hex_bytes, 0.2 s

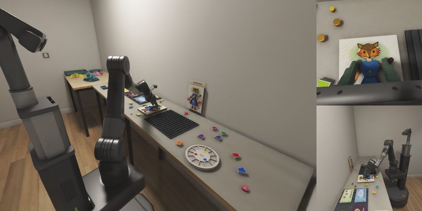R -31 502 1148, 40 86 31, 62 0 -79, 54. Base. Camera 1342, 0 40 91, 100 1 0

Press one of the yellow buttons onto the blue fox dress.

8327F172B81E7FF7C1831800800800
